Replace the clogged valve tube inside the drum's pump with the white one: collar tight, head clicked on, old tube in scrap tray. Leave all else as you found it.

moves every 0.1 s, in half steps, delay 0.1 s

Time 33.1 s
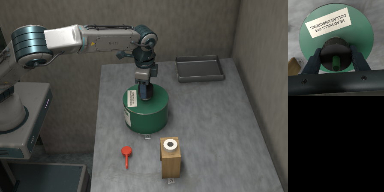C542 R495710485499600500514500599054e420630445

hold
hold
R500470500
R500440500
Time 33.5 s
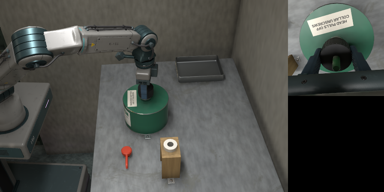C542 R495709485500600500513500599054e420629445

R498416501e481480507
R495420508500504500500
R486442533500518500500
R472470563500532500500
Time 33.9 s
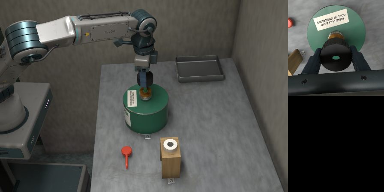C542 R494694487500600500518500598054e416625447

R460500590498544501500
R455516600500552500500
R453524604500556500500
R453528604500556500500
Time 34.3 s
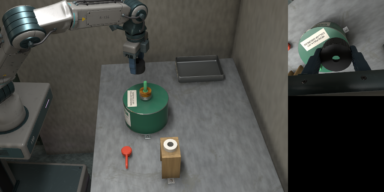C542 R484696509500600500554500584054e414619458

R456542598500560500500
R460560590500566500500
R467580571500568500500
R477596553500568500500
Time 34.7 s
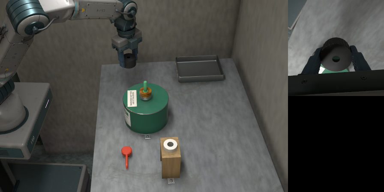C542 R476710525500600499585500553054e415618470

R486608530500564500500
R493614514500560500500
R498610504500554500500
R500600500500548500500e539534520
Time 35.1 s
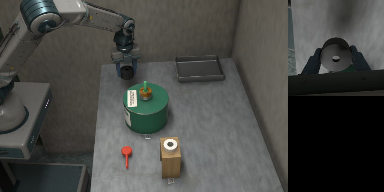C542 R475729528500600500598500519054e423623477

R500578500500534500500e532530513
R500556500501520497500
R500542500
R500536500500502500500
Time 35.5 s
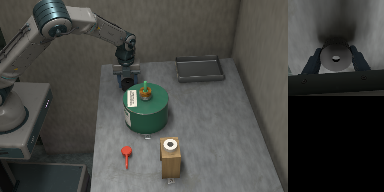C542 R475744528500600500600500502054e428628479

R502522499
hold
hold
R499506498500500500520
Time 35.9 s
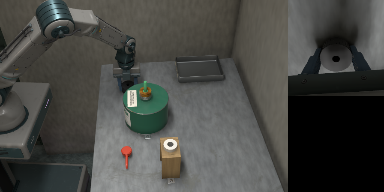C542 R475745528500600500600500502060e429629480

hold
hold
R500498500
R500482500
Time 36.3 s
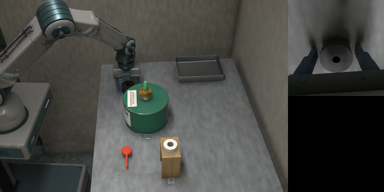C542 R475746528500600500600500502074e429629480

R500454500500502500500
R500422500500514500495
R500402500500530500500
R501394497500542500493
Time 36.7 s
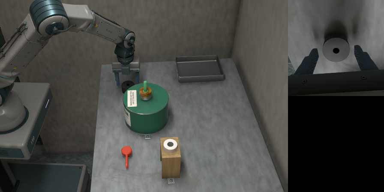C542 R475732528501600500600499492069e423623479

R503392493500548500500
R508394483501550502495
R514400470499554503500
R521410451498556501494
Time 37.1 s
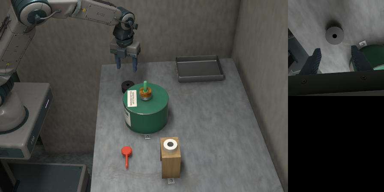C542 R477709524500600500589500454054e412615479

R528420437500556500500
R535436422500554500496
R541452412500552500500
R542466406500548500495
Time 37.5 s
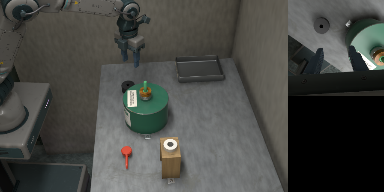C542 R483698510500600500569500428050e407612476

R541470405500546500500
R541478405500546500496
R542486406498548501500
R535510422498548501500e523516476
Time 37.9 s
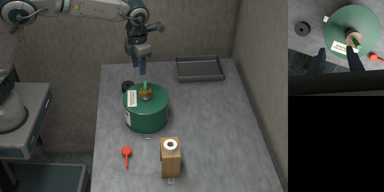C542 R493693489500600500537500407041e409613471

R523544452500546500500
R510564479500534500500
R501562494500518500500
R500542500499506498460
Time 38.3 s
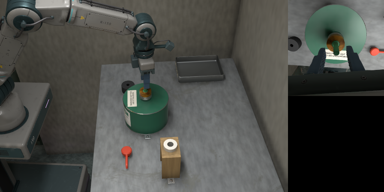C542 R495703485500600500518500402041e413616469

hold
hold
hold
hold
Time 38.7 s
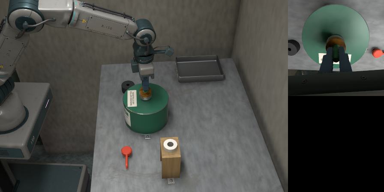C542 R495705485500600500518500402011e413616469

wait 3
R500472500
R500444500
R499424498
R502428492
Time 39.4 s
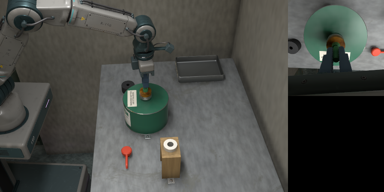C542 R495698485501600500518500402011e411615470

R512448466501500502500
R521472436
R531494411
R534502402
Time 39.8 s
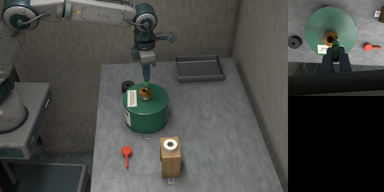C542 R498689474500600500518500402011e412616466

R535506399
R535506399
R534506397
R534506397
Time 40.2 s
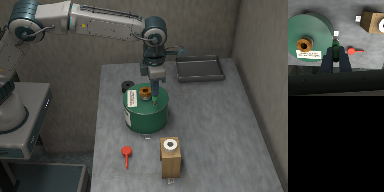C542 R505690453500600500518500402011e418622459

R535506399
R535506399
R534506404
R529512412
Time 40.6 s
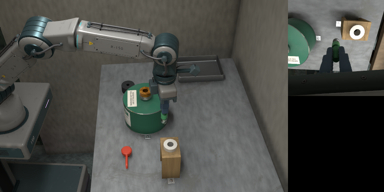C542 R511691436499600500518500402011e426633451

R521524441
R510536467
R504526488
hold
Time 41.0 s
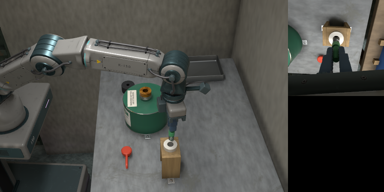C542 R515696425500600500518500402011e430639447

R500502500
hold
hold
R497514502
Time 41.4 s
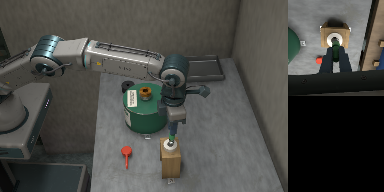C542 R515697425500600500518500402011e430639447

R494528506
R494534506e489494490
R497532502
R500532500
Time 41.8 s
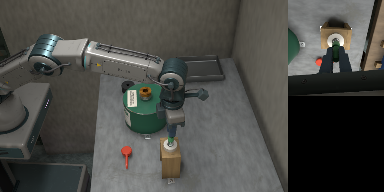C542 R514702426500600500518500402011e429638446

R500530500
R500518500
hold
R500500500
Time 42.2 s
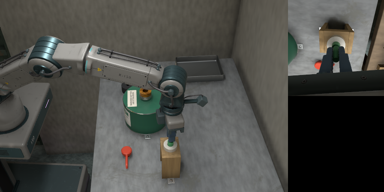C542 R514707425500600500518500402011e429639445

hold
hold
R500516500
R500528500500500500522
R500526500
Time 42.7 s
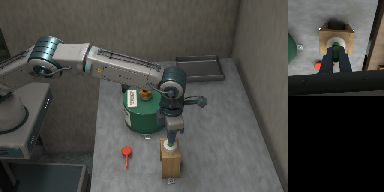C542 R514710426500600500518500402013e430640445

hold
hold
hold
hold
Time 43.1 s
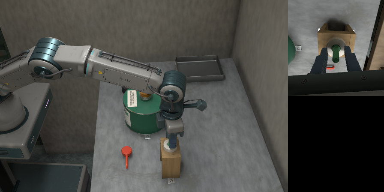C542 R514711426500600500518500402033e430640445

R500470500
R498440501
R494428513
R489442531500500500507
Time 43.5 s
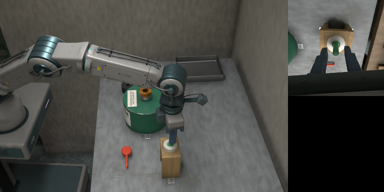C542 R514702426500600500518500402033e429638446

R481466560
R472488582500500500506
R469502599
R466504603500500500506
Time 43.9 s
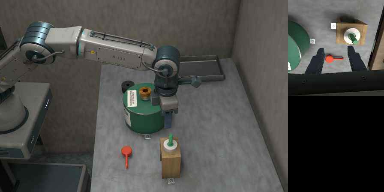C542 R509698441500600500518500402046e423628453

R465504604
R465502604500500500506
R466502603
R466502603500500500506
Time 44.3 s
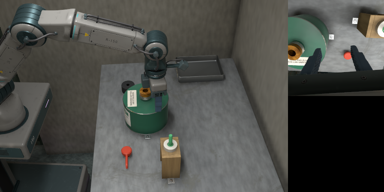C542 R502699462500600500518500402058e416620461

R466504603
R469510599501500502503
R476530580
R481550555
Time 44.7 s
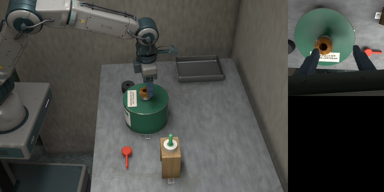C542 R496703482500600500518500402067e413616469

R490558528e512510500
R497550509
R500530500
hold
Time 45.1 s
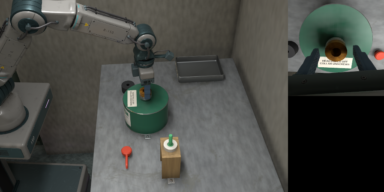C542 R495711485500600500518500402067e415618469

hold
R502500499500500500460
R502500499500500500460
R500500500500500500460
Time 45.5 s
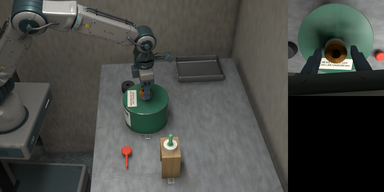C542 R495711485500600500518500402043e416618469

R499500498500500500490
R500500500500500500490
R500500500500500500490
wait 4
R500466500
R500430500
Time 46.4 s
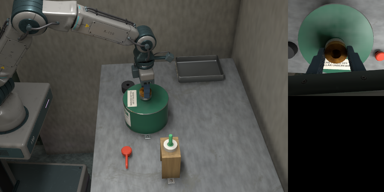C542 R495707485500600500518500402043e415618469

R500398500
R500388500
R503384505499498498500
R509394518500498496500
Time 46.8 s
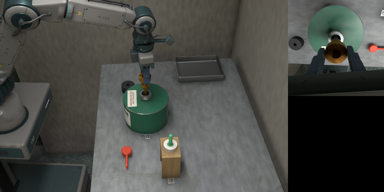C542 R495688485500600500518500402043e409614470

R529436548502500489500
R550482577505500482500
R562516596505500478500
R565526601504500473500
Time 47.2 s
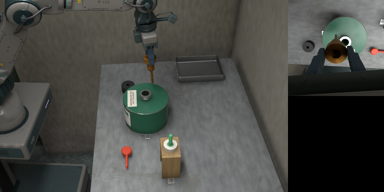C542 R503681498511599502518500402043e412615475

R563530602504500473500
R563530602504500473500
R563530602504500473500
R565530601506500472500
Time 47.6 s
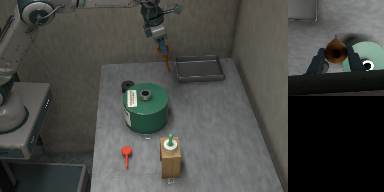C542 R516687519528596505518499402043e418620483

R565528601506500472500
R565530601505500475500
R564530599504500473500e538544552
R566534598504500473500
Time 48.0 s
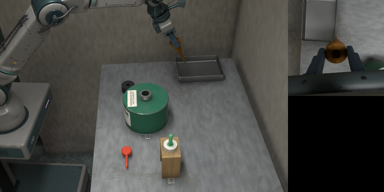C542 R529692539544589508518500402043e426627494

R568542590506500472500
R571552580507500470500
R573568562507500470500
R571574544506500472500
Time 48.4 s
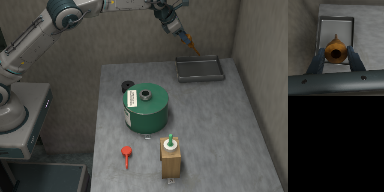C542 R544704556562578512518500402043e432639505

R560570526505500478500
R544556512502500482500
R524532504
hold
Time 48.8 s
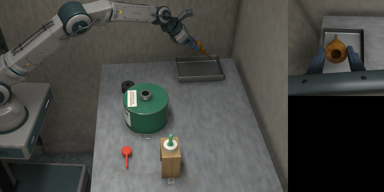C542 R552714559569571513519500402043e437648511

hold
hold
hold
R499524498500500500508
R499548498
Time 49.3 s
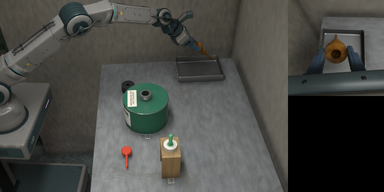C542 R552715559569571513518500402043e437648511

R497562499
R496554498
R483548496
R475548495
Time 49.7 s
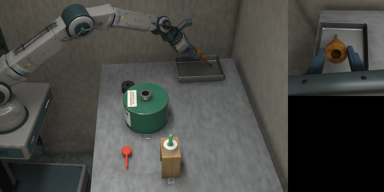C542 R550726559569571513519500402043e437651514

R471546495
R474546493500502500500
R481542496
R486536497
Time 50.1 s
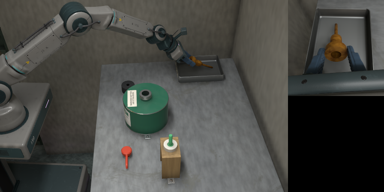C542 R545735558570570513518500402043e434650519

R491530497
R493526497
R494516499
hold
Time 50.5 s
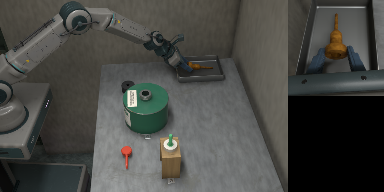C542 R544740557570571513518500402043e434652522

hold
hold
R500502500500500500515
hold
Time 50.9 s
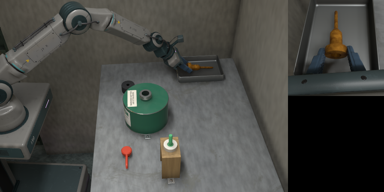C542 R544741557570571513518500402057e434652522

R500500500
hold
R500492500
R498468501
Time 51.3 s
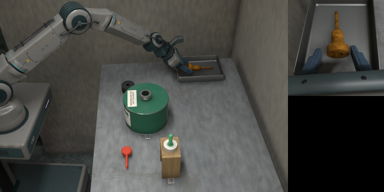C542 R544741557570571513518500402058e434652522

R493438500499500503500
R473414496500500507500
R452408488498500511500
R439404487497498514500e468420442
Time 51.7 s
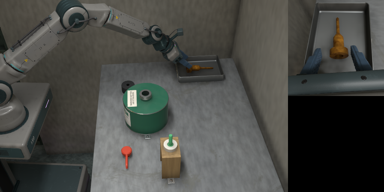C542 R540728557568573512518500402058e430641515

R437406484496498517500
R441410471498500518500
R442416459496500519503
R450428437497500521500
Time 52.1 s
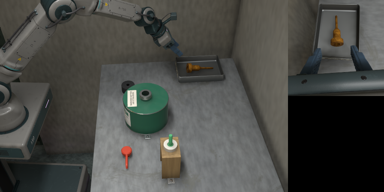C542 R527707551558581511518500402060e423627503

R457442416497500521500
R470462398496500519500
R480478392498500518500
R488490386498500518500
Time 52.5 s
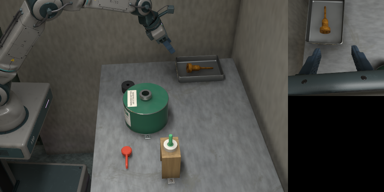C542 R520698533548588509518500402061e418620490

R493496383496500517500
R494496385498500516500
R494496387498500516500
R494496385498500516500
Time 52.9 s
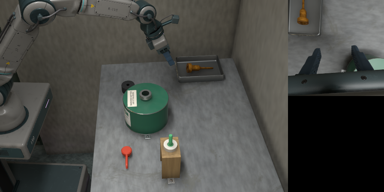C542 R519698513539592507518500402061e417618478

R493496386497500514503
R494496385495500515500e504508447
R494496385496500517500
R494496385498500516500
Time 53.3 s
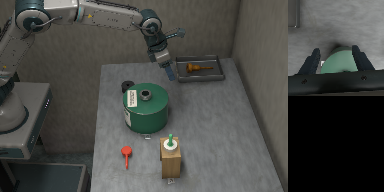C542 R518697489529596505519500402064e417620468

R494496387498500516500
R492494388497500514500
R494496387495500515500
R493496386496500517500
